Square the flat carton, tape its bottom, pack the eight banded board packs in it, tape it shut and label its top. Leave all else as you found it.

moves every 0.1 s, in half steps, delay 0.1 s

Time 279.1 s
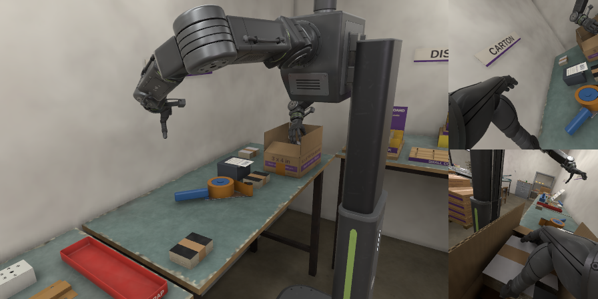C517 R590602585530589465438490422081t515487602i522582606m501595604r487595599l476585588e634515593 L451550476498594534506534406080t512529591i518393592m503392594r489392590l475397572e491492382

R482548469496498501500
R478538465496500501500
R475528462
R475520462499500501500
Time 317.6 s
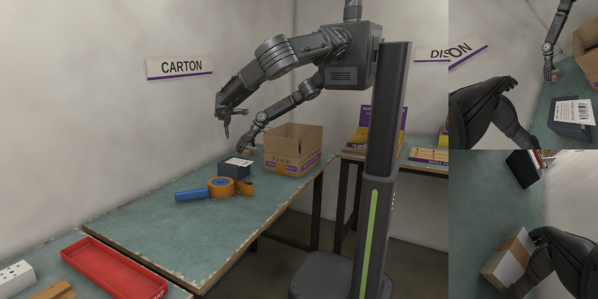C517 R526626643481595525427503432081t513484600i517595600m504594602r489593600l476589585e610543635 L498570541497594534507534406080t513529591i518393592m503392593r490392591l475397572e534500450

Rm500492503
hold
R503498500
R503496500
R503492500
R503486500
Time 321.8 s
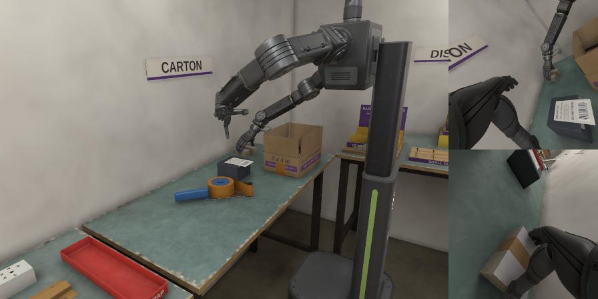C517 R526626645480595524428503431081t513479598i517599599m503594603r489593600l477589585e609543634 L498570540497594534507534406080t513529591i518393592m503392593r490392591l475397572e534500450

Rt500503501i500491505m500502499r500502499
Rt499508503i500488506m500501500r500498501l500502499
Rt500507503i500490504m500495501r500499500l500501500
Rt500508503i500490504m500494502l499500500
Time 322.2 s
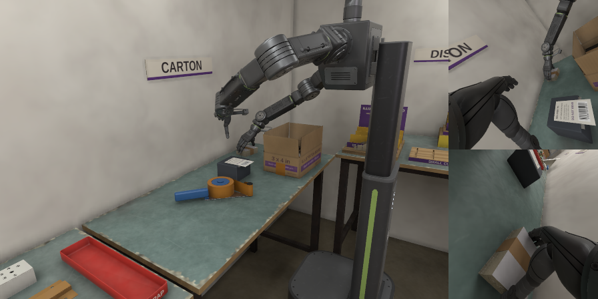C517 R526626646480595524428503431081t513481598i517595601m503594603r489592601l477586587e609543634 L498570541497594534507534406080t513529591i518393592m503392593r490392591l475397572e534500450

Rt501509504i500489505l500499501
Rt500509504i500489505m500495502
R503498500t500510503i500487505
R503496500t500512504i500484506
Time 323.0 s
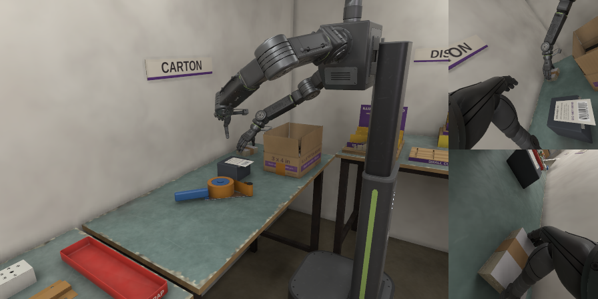C517 R526625646480595524428503431081t514483600i517595602m503592605r489592600l477585588e610542636 L498570541497594534507534406080t513529591i518393592m503392593r490392591l475397572e534500450

R501414501t498516504i500483505m500493501
R504382499
R507362498
R507354498
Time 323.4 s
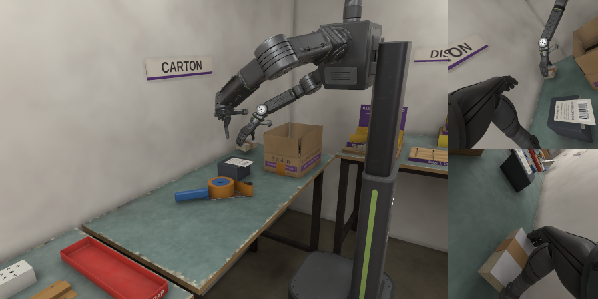C517 R526611646480595525428503431081t514483600i518594602m503592604r489592600l477585588e616532649 L498570541498594534507534406080t513529591i518393592m503392593r490392591l475397572e534500450

R504350499e527420559
R504350499e519422549
R506352494t497515504m500492501r501498501e519426541
R511362488499498499500e518432534
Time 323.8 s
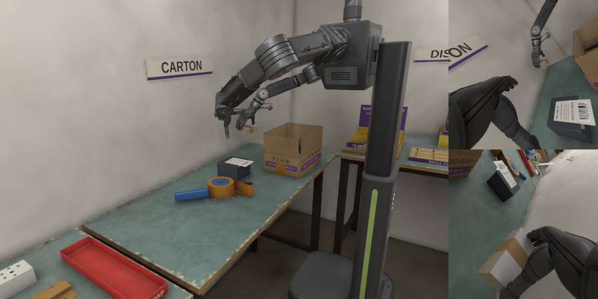C517 R526587646480595525428503431081t514483601i518594602m503592604r489592600l477585588e621519658 L498570541497594534507534406080t513529591i518393592m503392593r490392591l475397572e534500450

R528392463
R545428433500496500500
R563460405500494500500i499486504r500497501
R574480388500494500500
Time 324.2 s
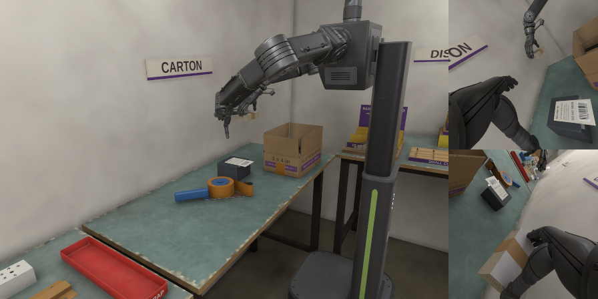C517 R531571639480595525429503430081t513483600i518594602m504592604r490592600l477585588e626513662 L498570541498594534507534406080t513529591i518393592m503392593r490392591l475397572e534500450

R580488380500492500500
R583492377499492499500
R583494377499492499500
R581496375497492500500
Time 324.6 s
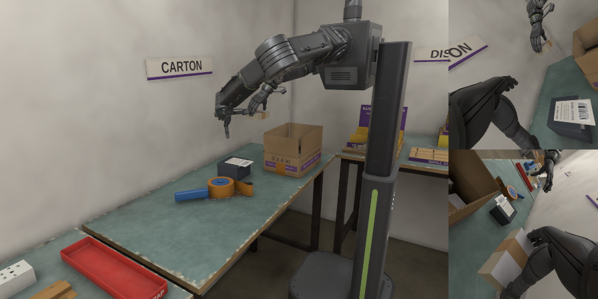C517 R543569620480595524432504427081t513483600i517594602m504592604r490592601l477585588e631514663 L498570541497594534507534406080t513529591i518393592m503392593r490392591l475397572e534500450

R581496375499494501500t499515503r500497501
R581494375499494501500
R581494378500494500500e483538481
R577500383499492499500t497513503m500491501r500495502e474542475
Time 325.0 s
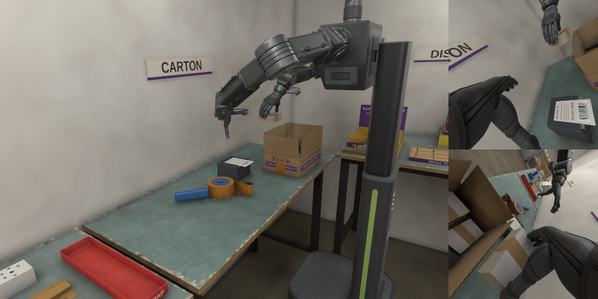C517 R557569599478595523434503425081t514484601i517594602m503592604r489592600l477585588e631521661 L498570541497594534507534406080t513529591i518393592m503392593r490392591l475397572e534500450

R560526403e478550471
R540556427e487558468
R516592457e499560466
R498618479500498500500t496512503i501486505r501494502e506560467
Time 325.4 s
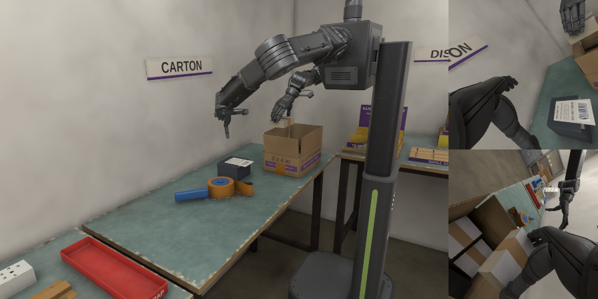C517 R565574584478595522436503423081t515484601i517594602m503592604r489592601l477585588e629530655 L498570541497594534507534406080t513529591i518393592m503392593r490392591l475397572e534500450

R489634492e509558464
R486640497e508556463
R487640499e506554462
R490632499e505550460
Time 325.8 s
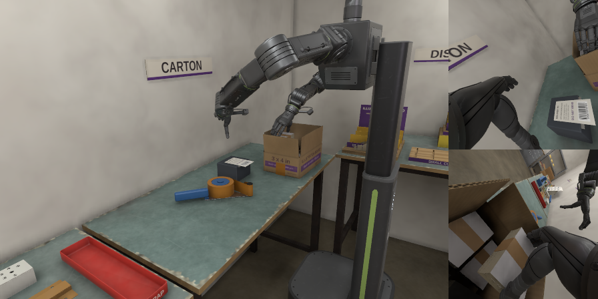C517 R563596582479595522437504422081t514483600i518594602m504592604r490591601l477585588e630539649 L498570541497594534507534406080t513529591i518393592m503392593r490392591l475397572e534500450

R494608500e502540466
R499580501e502530474
R503548503e503518486
Re501508493
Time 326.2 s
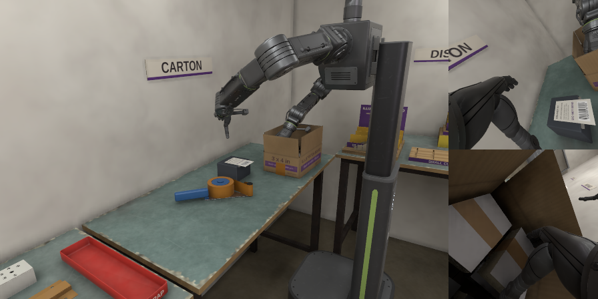C517 R562613582478595522437504422081t514483600i518594602m504592604r490591601l477585588e630545644 L498570541497594534507534406080t513529591i518393592m503392593r490392591l475397572e534500450

hold
Rt496512502i500487504r500493502
hold
R501502501
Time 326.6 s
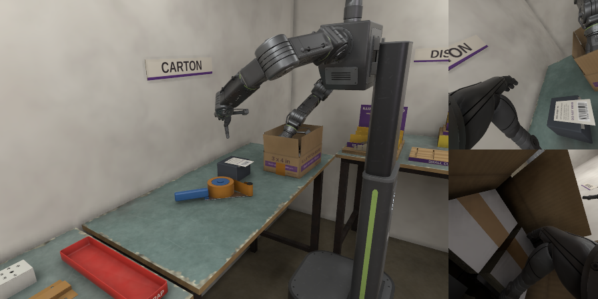C517 R562615582478595521437503422081t513483600i517594602m503592604r489591601l477585588e631545644 L498570541497594534507534406080t513529591i518393592m503392593r490392591l475397572e534500450

Rt499506502i500494503m500496501r500497501 Lt500502497i500497497m500497497r500497497l499498497
R501498501t500499500i500501500m500499500r501500500l500501500
R503490503m500501500r500501499 Lt500502498i500497498
R503478506t500499499i500500499m500502499r500502499l500501499
R509456508t500499499i500502499m500502499r500502499l500502499
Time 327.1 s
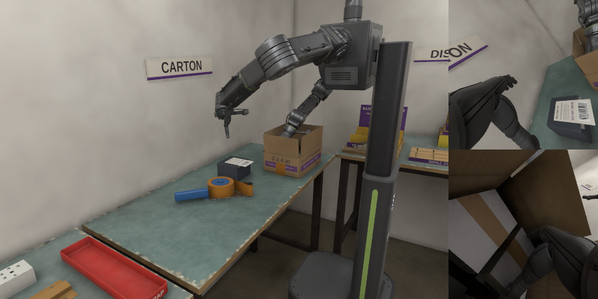C517 R562614582478595522437503422081t514481600i517597601m503593604r490592601l477585587e631545645 L498570541497594534507534406080t513531589i518390590m503389591r490389588l475396572e534500450

R513432510t500497498i500504497m500503498r500503498l500503499
R517404508t499494496i500510493m500508494r500508495l500508495 L501486501497502500500
R520378505t499491493i500511491m500511492r500514490l499515488 L497466506494506500500
R521360501t498490491i500512489m500513490r500511492l498517484e494444541 L490448507490508502500
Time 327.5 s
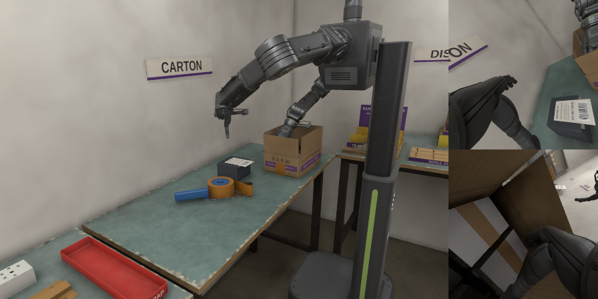C517 R564602583478595522437503422081t514477597i517600599m503599600r490598597l477590584e632539650 L498569541498594533506533406080t513531589i518390590m503389590r490389588l475396572e534500450

R518350498t500494493i500507492m500510492r500509494l498512488e485440538 L489440509487510502500
R516352504t500497496r500506495e482434539 L486436509487512502500
R512358517499500499500l499503496e485424538 L486434509487512502500
R502370544496498496500r500502498e501410545 L486434509486512503500
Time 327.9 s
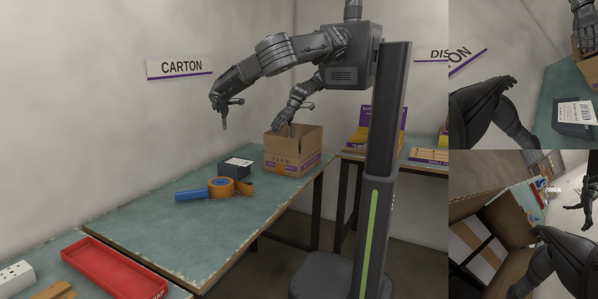C517 R566578583478595522437503422081t513469589i517610590m503610591r490610589l474604571e630529656 L495559542499596527500527404080t513531589i518390590m503389590r490389588l474396571e533498451

R491384572493496490500 L487434507484510502500
R481394598491496489500 L487434507484510502500
R472400612488496489500 L487434510486510500500
R470404618487496488500 L487434510487512502500
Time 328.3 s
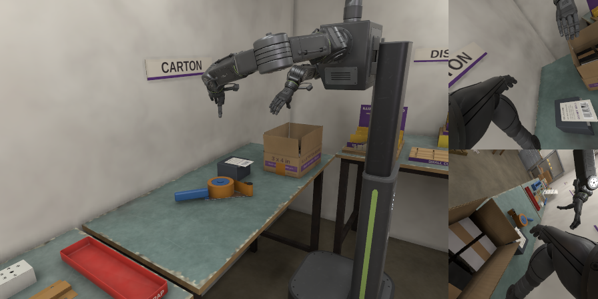C517 R564560595482597518439504421081t513469589i517610589m503611591r489611588l475604572e634512664 L493549543500598519494519402080t513531589i518390590m503389590r490389588l474396571e531498453

R468406622487496488500 L487434510487512502500
R468406622487496488500 L487434507487512502500
R468406622487496488500 L487434507487512502500
R471406622487494488500 L487434507487512502500
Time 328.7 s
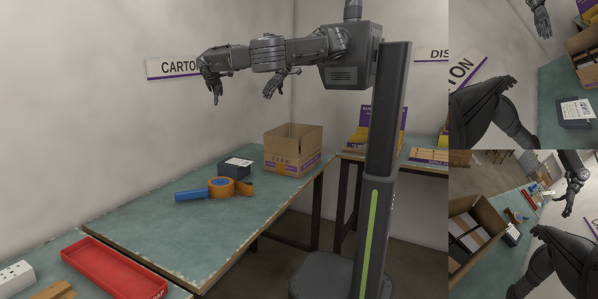C517 R559545615489599511441503419081t513469589i517610589m503611591r489611588l475604571e640501667 L490538544500599512487512402080t513531589i518390590m503389590r490389588l474396571e528498457

R471406622487494488500 L487434510486512503500
R471408619487494488500e473466499 L487434510484512502500
R471410619487494488500e463444498 L487434510486512500500e478496532
R476424599490496490500e463440495 L490446507489508500500e475486537
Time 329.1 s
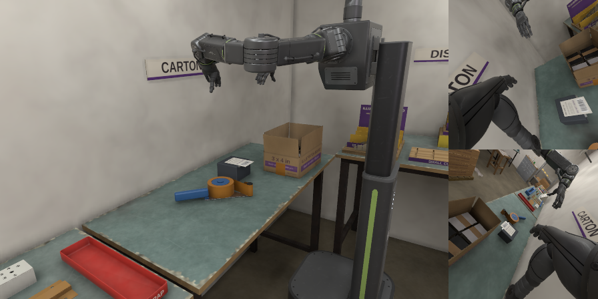C517 R553530635496600503444501417081t513469589i517610589m503611591r489611588l475604571e637495667 L488528545500600504480504402080t513531589i518390590m503389590r490389588l474395571e523497463

R487450562e477454495 L496466504e484492529
L500482500e490498516
Le495500509
hold
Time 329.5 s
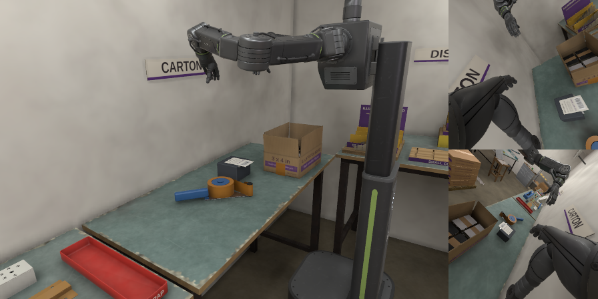C517 R551522646500600500445500416081t513469589i517610589m503611591r489611588l474604571e635490667 L486522546500600500477500403080t513531589i518390590m503389590r490389588l474395571e521496466

hold
hold
hold
hold
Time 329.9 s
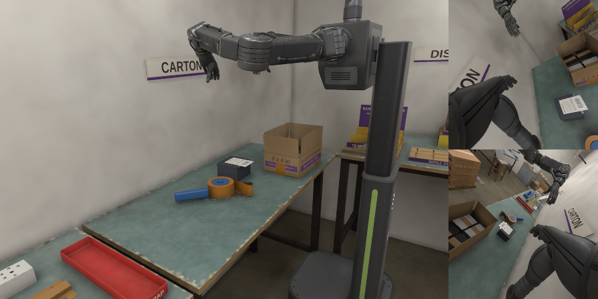C517 R551522646500600500445500417081t513469589i517610589m503611591r489611588l474604571e635490667 L486522546500600500477500403080t513531589i518390590m503389590r490389588l474395571e521496466

R501500499
L506500500
R503502500
hold
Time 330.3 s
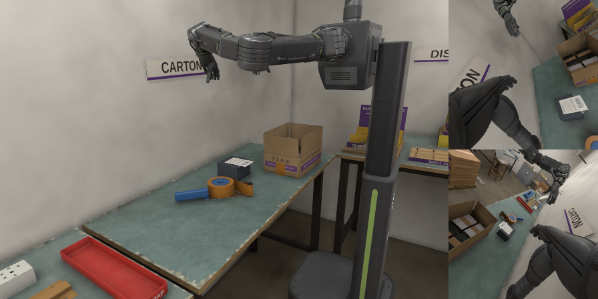C517 R551522646500600500445500417081t513469589i517610589m503611591r489611588l474605571e634490667 L486522546500600500477500403080t513531589i518390590m503389590r490389588l474395571e521496466

R503500500
hold
hold
B497500498
B488499493
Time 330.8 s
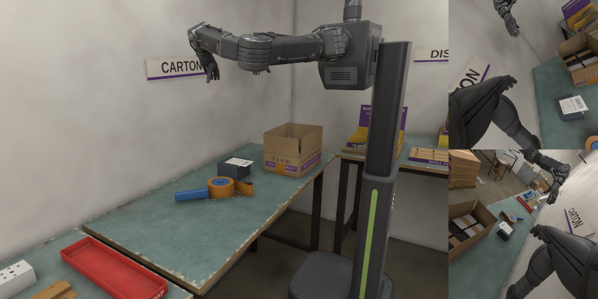C517 R551523646500600500445500417081t513469589i517610589m503611591r489611588l474605571e635490666 L487523546500600500477500403080t513531589i518390590m503389590r490389588l474395571e521496466

B475499485
B463499478
B452499472
B444498467
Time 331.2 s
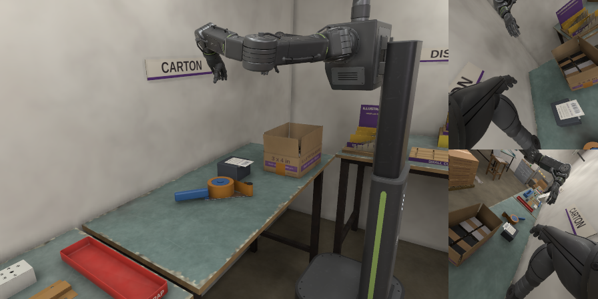C517 R570523642500600500440500420081t513469589i517610589m503611591r489611588l474605571e656490658 L499523547500600500471500404080t513531589i518390590m503389590r490389588l474395571e530496463

B439498464
B438498463
B439499463
B442499465
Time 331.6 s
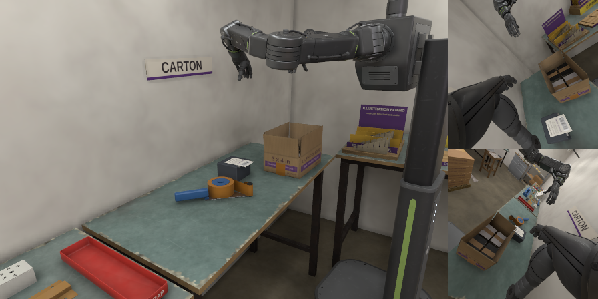C517 R605522633500600500431500427081t513469589i517610589m503611591r489611588l474605571e690490639 L524522546500600500461500408080t513531589i518390590m503389590r490389588l474395571e544496461

B448499469
B458499475
B469499481
B481499489
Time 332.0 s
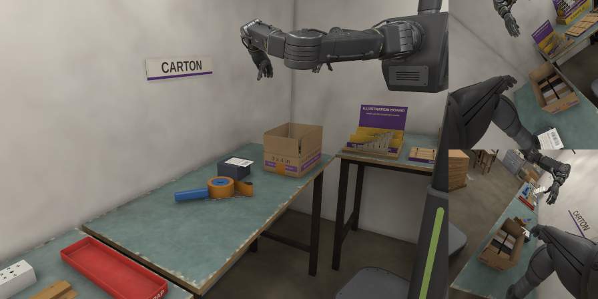C517 R628522623499600500426500433081t513469589i517610589m503611591r489611588l474605571e713490623 L541522542500600500453500411080t513531589i518390590m503389590r490389588l474395571e553496457

hold
hold
hold
hold
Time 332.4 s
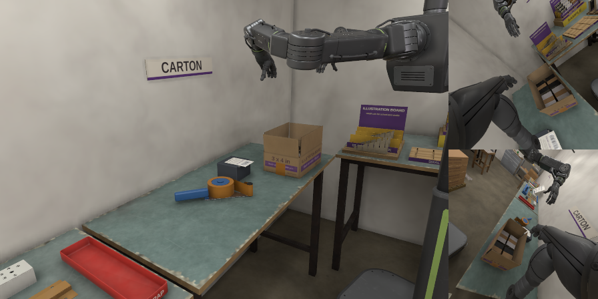C517 R628523623500600500425500434081t513469589i517610589m503611591r489611588l474605571e715490621 L541523544500600500453500412080t513531589i518390590m503389590r490389588l474395571e554496457

hold
hold
hold
hold
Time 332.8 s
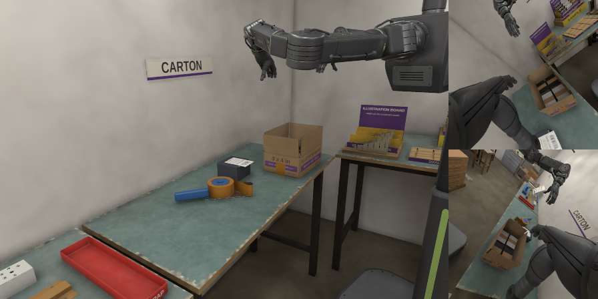C517 R630522622500600500425500434081t513469589i517610589m503611591r489611588l474605571e716490621 L542522542500600500453500412080t513531589i518390590m503389590r490389588l474395571e554496456

hold
hold
R503504497e497508500 L503504497e500508503
R506514497e497518500 L504514496e499518504
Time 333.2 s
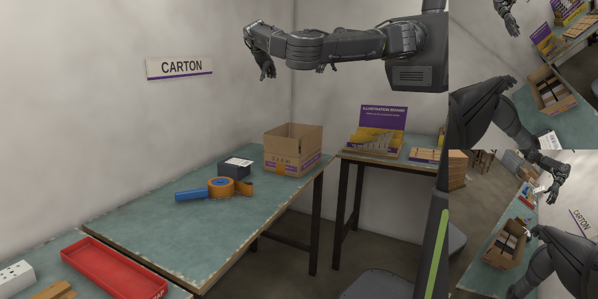C517 R629523623500600500425500434081t513469589i517610589m503611591r489611588l474605571e716490621 L541523543500600500453500412080t513531589i518390590m503389590r490389588l474395571e554496456

R506528497e497530500 L504528496e499530504
R504542499e497542500 L504542499e499544504
R500552500e497552500 L503552500e499552504
R500564500e497560500 L501562501e500558503
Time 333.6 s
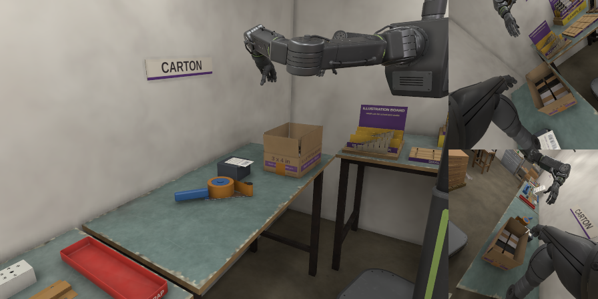C517 R629529622500600500425500434081t513469589i517610589m503611591r489611588l474605571e716496621 L542529543500600500453500412080t513531589i518390590m503389590r490389588l474395571e554502456

R501562499e497558500 L501560499e500554500
R503556497e497556500 L503556497e500554503
R504546499e497548500 L503546497e499550504
R504546499e497548500 L504546499e499550504
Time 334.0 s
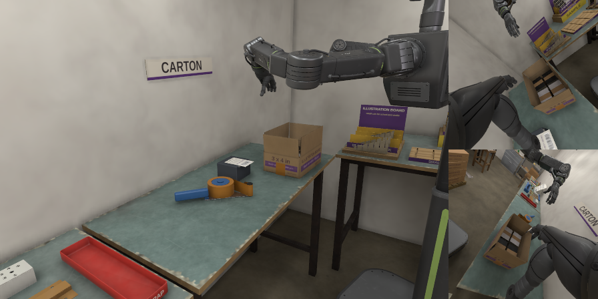C517 R629539622500600500425500434081t513469589i517610589m503611591r489611588l474605571e716505621 L541539543500600500453500412080t513531589i518390590m503389590r490389588l474395571e554511456

R504550499e497552500 L503550500e499552504
R501554499e497556500 L503554500e499556504
R501556499e497558500 L501556499e499558504
R501556499e497558500 L501556499e499560504
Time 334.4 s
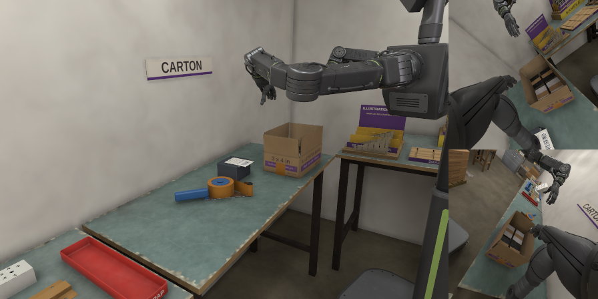C517 R629548622500600500425500434081t513469589i517610589m503611591r489611588l474605571e716514621 L541547543500600500453500412080t513531589i518390590m503389590r490389588l474395571e554520456

R503556497e497560500 L501556499e499560504
R504560499e497562500 L501558499e499562504
R503558500e497562500 L504558499e499560504
R503560500e497562500 L504560499e500560503
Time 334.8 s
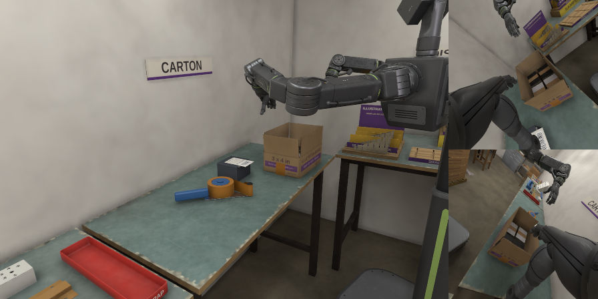C517 R629557622500600500425500434081t513469589i517610589m503611591r489611588l474605571e716524621 L541557543500600500453500412080t513531589i518390590m503389590r490389588l474395571e554530456

R501550499e497552500 L503550500e499552504
R501548499e497550500 L501546499e499550504
R503550497e497552500 L501550499e499552504
R501552499e497556500 L503552497e499556504
